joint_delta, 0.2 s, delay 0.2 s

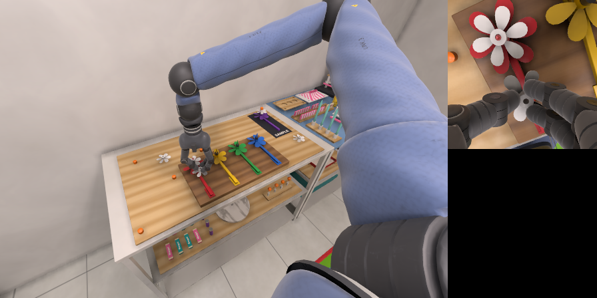R joints 114 39 -118 123 -71 9 -76, 634 -195 111, -1 -2 -100, -41 -91 2, 4, tips 0 -14 177, 15 10 178, -15 15 178. Torso joints 632. Base. Head -28 41. Camera 131 -45 659, 66 -35 -66, -47 -89 0

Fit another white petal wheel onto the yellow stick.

R539573463439485527293496t500504499i500498500m500498499
